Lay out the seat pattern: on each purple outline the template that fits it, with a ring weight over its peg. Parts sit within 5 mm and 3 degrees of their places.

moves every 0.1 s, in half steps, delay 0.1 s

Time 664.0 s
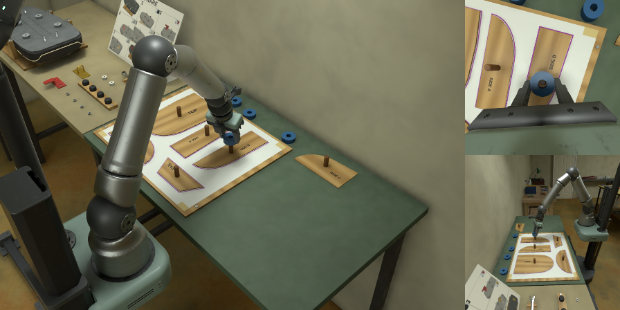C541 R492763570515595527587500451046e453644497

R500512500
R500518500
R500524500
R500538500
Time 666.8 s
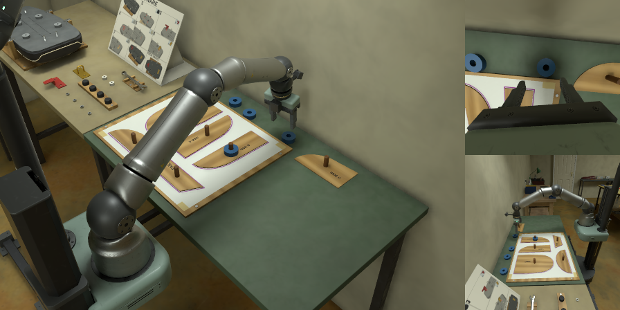C541 R540764589508599510578500437068e480681516

R517530509
R508514503
hold
hold
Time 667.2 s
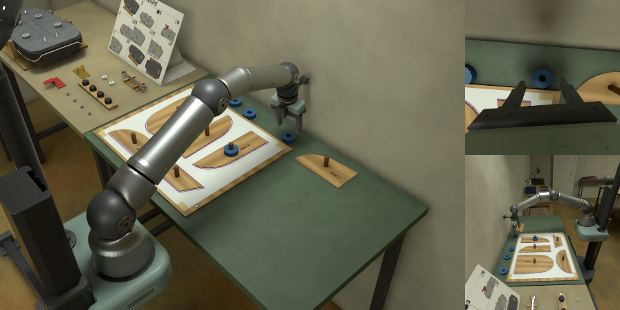C541 R543768590509599511577500437068e481686517

R500520502
R500542502
R500548500
R500538500
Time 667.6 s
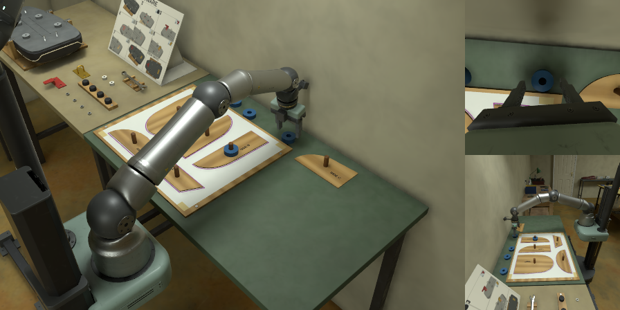C541 R543775590509599511577500437068e482689518

R500526500
R500514500500500500460
R500504500500500500460
R500502500500500500460
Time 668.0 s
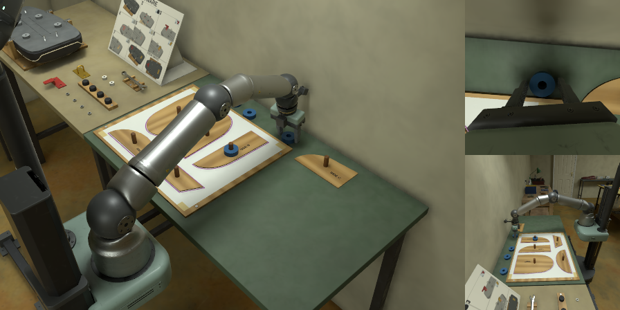C541 R543779590509599511577500437049e482691518

R500502500500500500490
R500502500500500500490
R500502500500500500490
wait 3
R500484500
R498462500
R487430494
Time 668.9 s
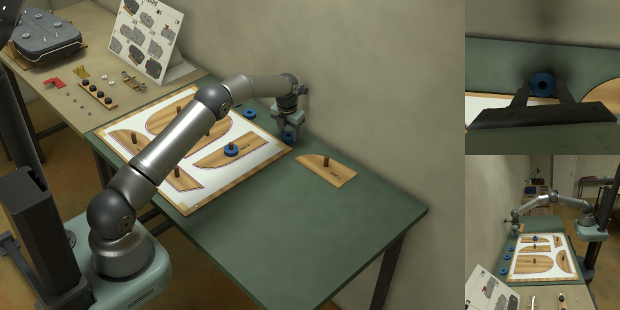C541 R543776590509599511577500437050e482689518

R470414485
R436426468
R406452454
R387476445
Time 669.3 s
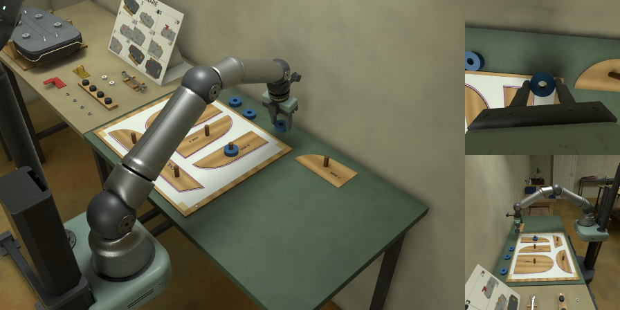C541 R529761583509599511577500437050e473667511

R383492442
R384500440
R384500440
R383498442
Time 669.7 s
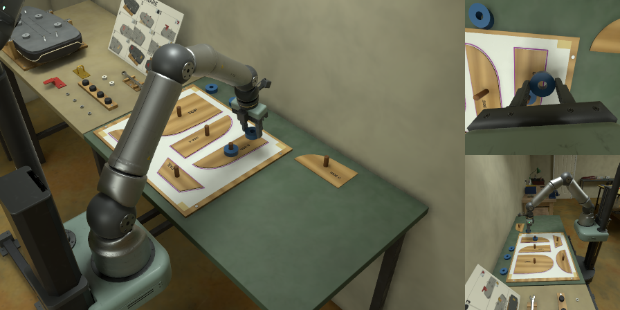C541 R504760570510599511577500437050e458649502

R383498442
R383500442
R383500442
R383500442
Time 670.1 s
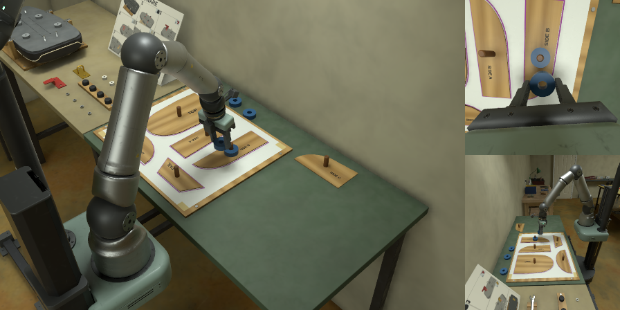C541 R478760557510599511577500437050e444639493

R385500442
R393500446
R406504454
R430512465
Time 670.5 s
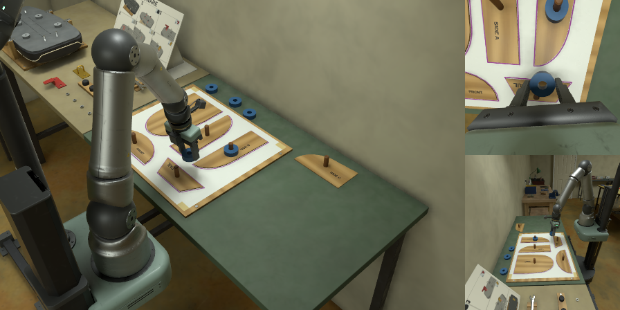C541 R455761545510599511577500437050e433633484

R457516479
R479512491
hold
hold
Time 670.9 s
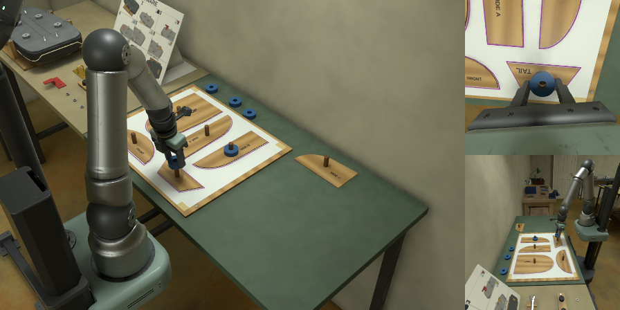C541 R449763542509599511577500437050e431632484

R500498500
hold
R500502500
R500510500
R500518500
R500524500
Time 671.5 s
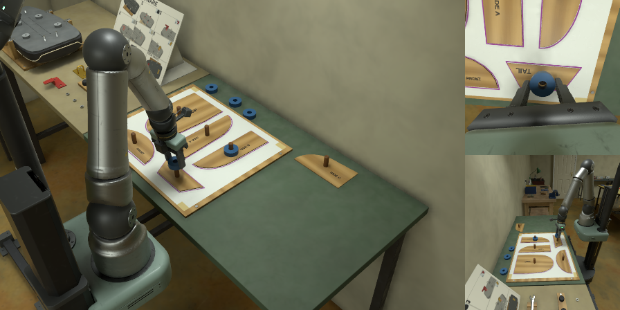C541 R449765542509599511577500437050e431633486

R500536500
R500546500
R500538500
R500524498
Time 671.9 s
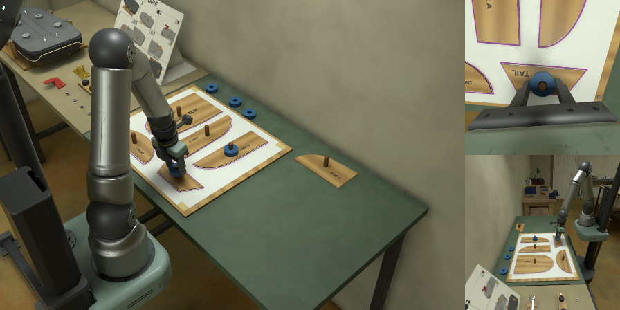C541 R449774542509599511577500437050e432637494

R500510498
hold
hold
R500500500500500500518
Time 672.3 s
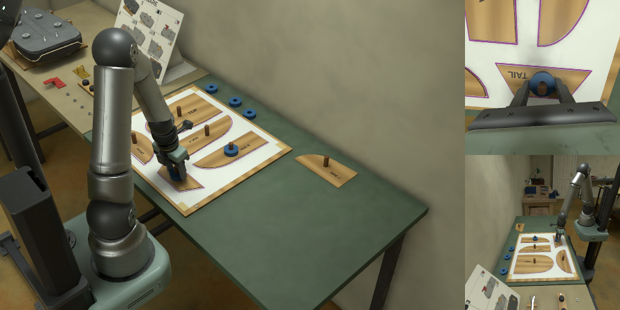C541 R449776542509599511577500437050e432638495

hold
hold
hold
R500492500
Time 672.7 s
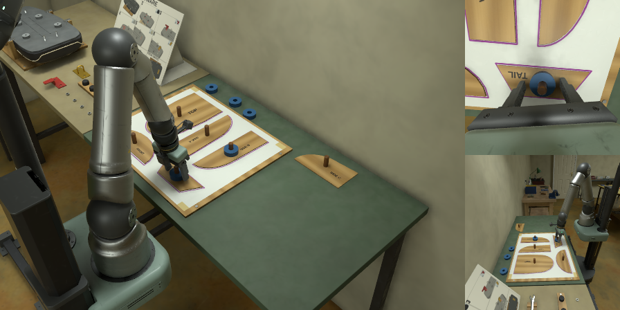C541 R449776542509599511577500437068e432638495

R500474500
R503450505
R508428511
R527428536
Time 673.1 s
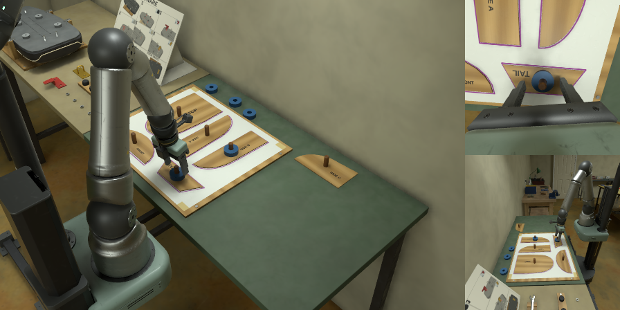C541 R450766543509599511577500437068e431633487

R552448568502500498500
R573474594505500497500
R578492601507502495500
R580498603509502493500
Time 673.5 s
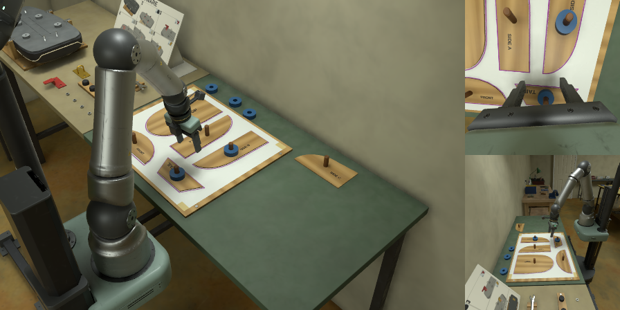C541 R464758562511598514577500436068e437637492

R578500603509500491500
R580500603509500491500
R578500603509500493500
R578500603509500493500
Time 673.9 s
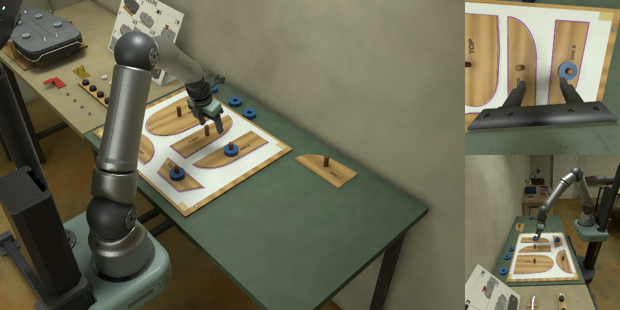C541 R481758584516597520577500436068e444647506

R580500603509500491500
R578500603509498491500
R580500603509500493500
R576504600509500493500
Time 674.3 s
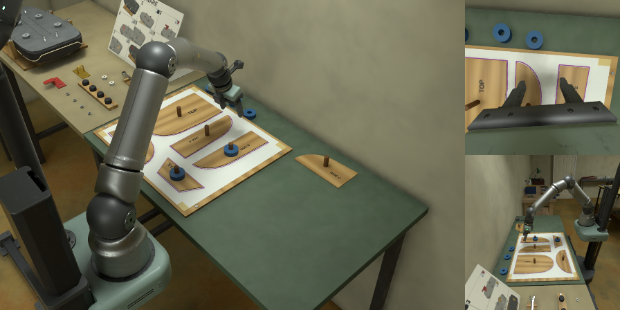C541 R498758607521594525577500436068e453661518

R569508593507500495500
R556516575505500497500
R537524550
R520522529
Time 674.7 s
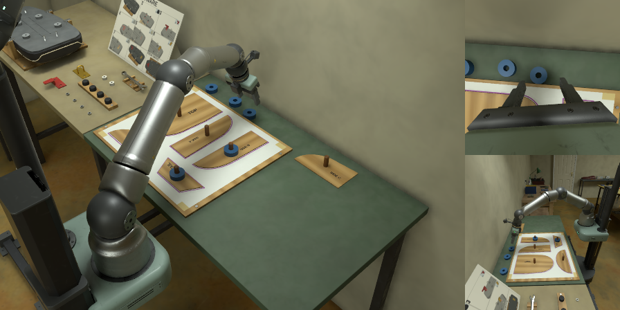C541 R510761623523593528577500436068e460680528

R508510511502500498500
R502502502
hold
hold
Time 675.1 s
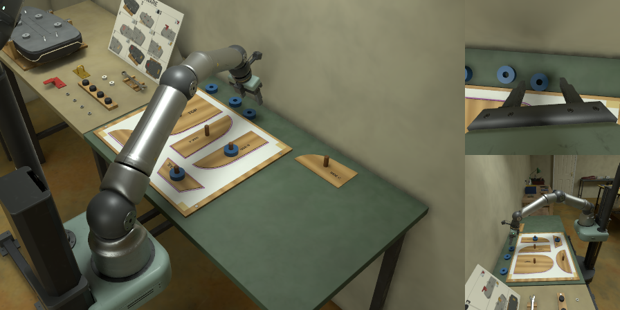C541 R511762624524593529577500436068e460682529

B500504500
B500513500
B499526500
B499539499
B500549499
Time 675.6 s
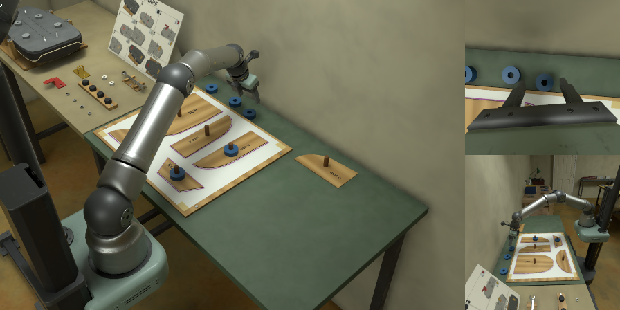C541 R506762630524593529577500436068e453682536

B500556499
B499561499
B499562499
B499559500
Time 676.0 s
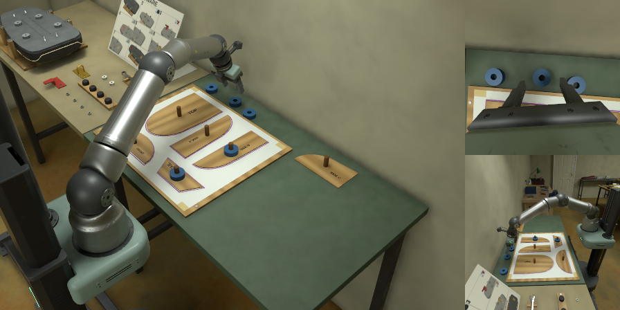C541 R490762649524593529577500436068e436682556

B499553500
B500545499
B499534499
B499521500
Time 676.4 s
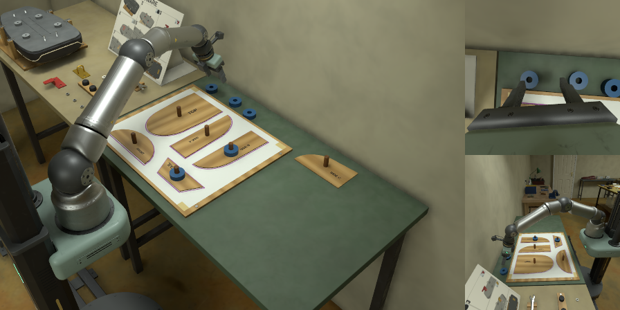C541 R476762666524593529577500436068e423682571

B500508500
hold
hold
hold
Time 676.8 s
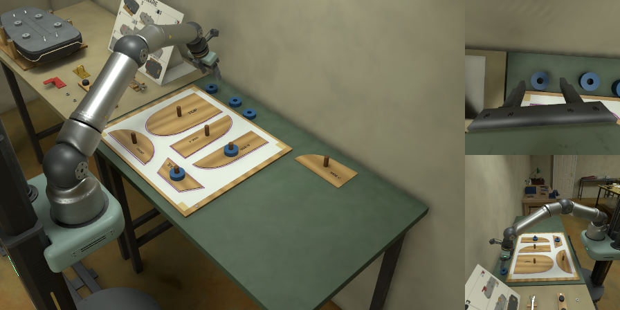C541 R474762668524593529577500436068e422682573

hold
hold
hold
R495512509
R490528515500498500500
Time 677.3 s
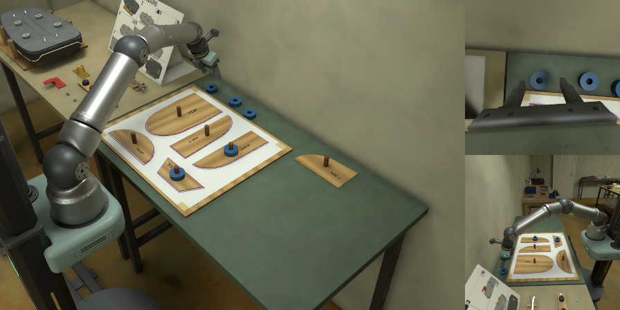C541 R473762668524593529577500436068e422683573

R492556513
R497570504
R500562502
R500542500500500500460
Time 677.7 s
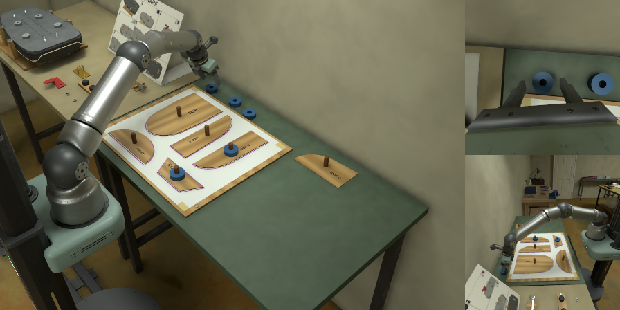C541 R472775670524593529577500437068e422690576

R500522500500500500460
R500508500500500500460
R500508500500500500490
R500508500500500500490
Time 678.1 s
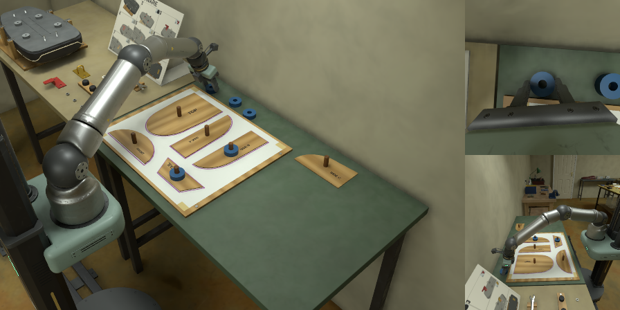C541 R472778670524593529577500437048e422692577

R500508500500500500490
hold
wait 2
R500492500
R500472498
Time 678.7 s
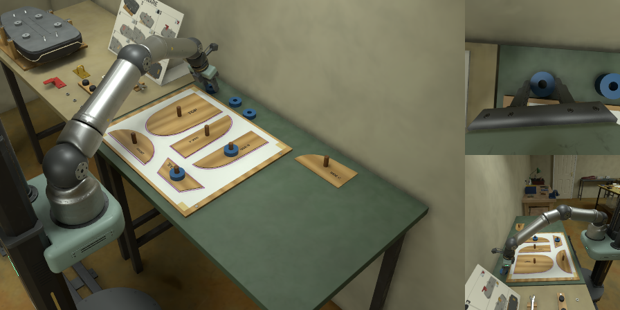C541 R472778670524592529577500436048e422691576

R497440493
R489420482
R471424453
R453442424
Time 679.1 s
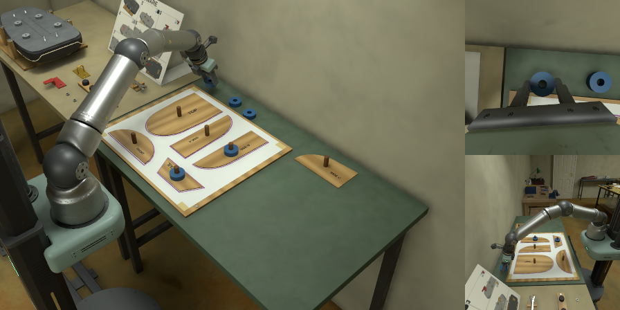C541 R470765667524592529577500437048e419677571

R441466406
R438488400
R437498396
R438498398
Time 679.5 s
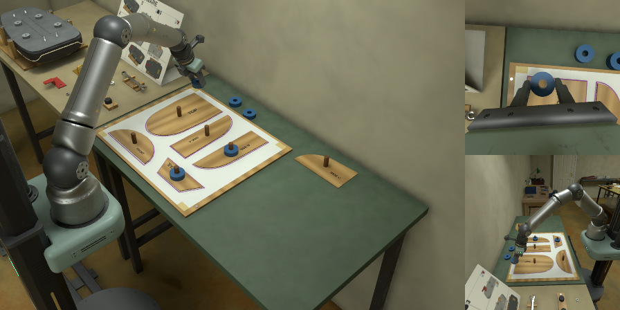C541 R458759646524592530577500437048e410655558

R443502409
R449508420
R464514442
R479516465
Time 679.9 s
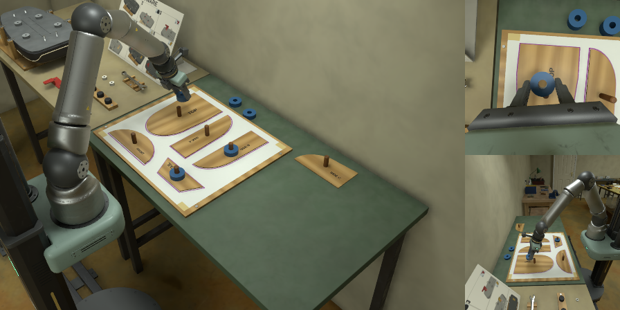C541 R446760627524592530577500437048e403645549

R490512484
hold
R500498500
hold
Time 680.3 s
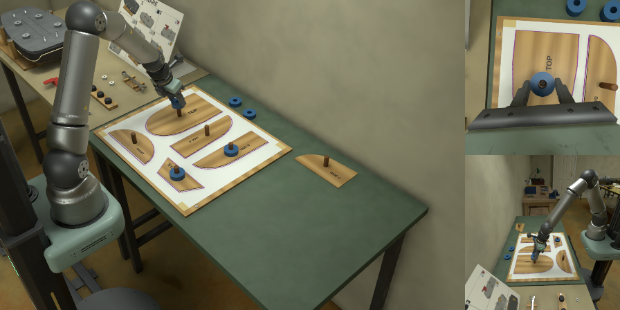C541 R444762624524593529577500437048e402645549

hold
hold
hold
R502500498
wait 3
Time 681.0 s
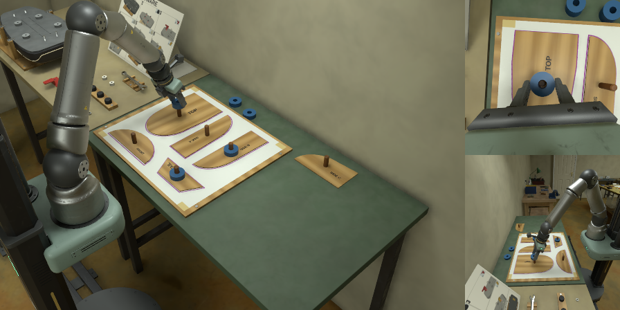C541 R444763624524593529577500437048e402645548

R498502500
R496508501
R496516501
R498526500
R500538498
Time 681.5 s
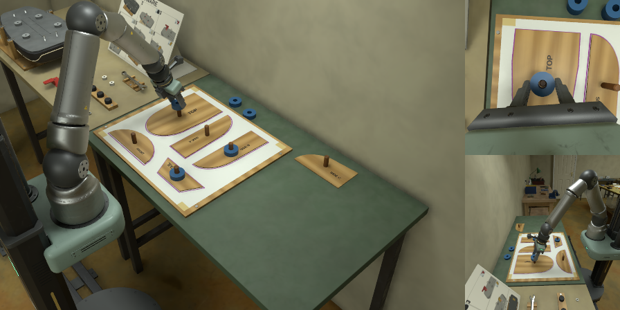C541 R444765624524593529577500437048e402647551

R500544500
R500538500
R500524498
R500510498
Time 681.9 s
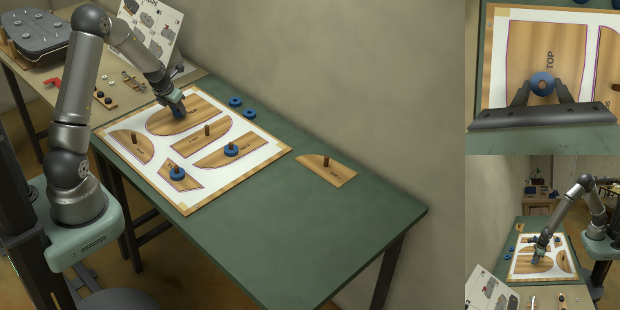C541 R444774624524593529577500437048e403651555

hold
hold
R500502500500500500520
hold
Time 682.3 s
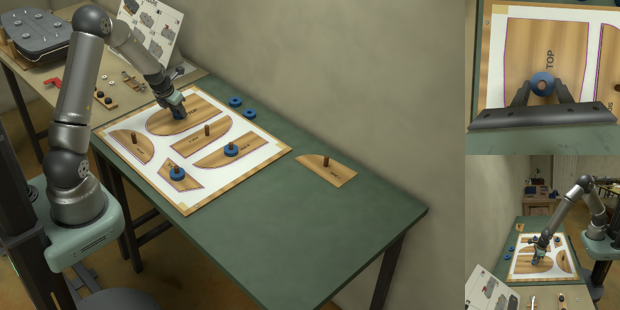C541 R444775624524592529577500437066e403651556

hold
hold
R500492500
R500476500
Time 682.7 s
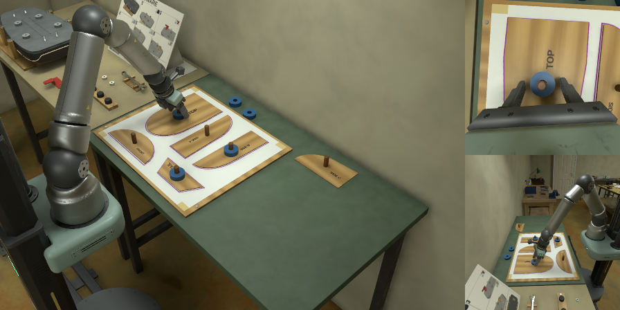C541 R444774624524593529577500437068e403650555

R504452501
R512430502
R538432500498502502500
R579452502495506503500
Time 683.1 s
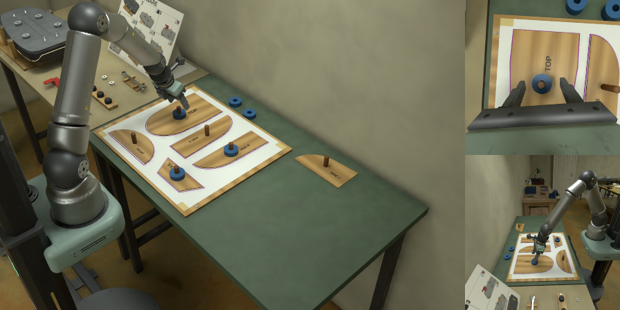C541 R448761624524593529577500436068e404645548

R611474502495508505500
R619490502495510505500
R621498502493510505500
R619502504493510507500
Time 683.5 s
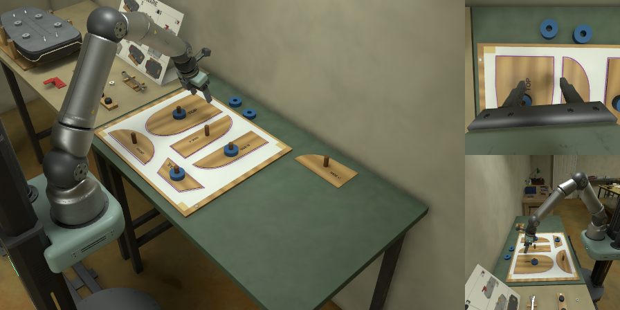C541 R473758625522595523572500431068e419651549

R621504502495510507500
R621504502495510505500
R611514502495510503500
R597528502497508504500
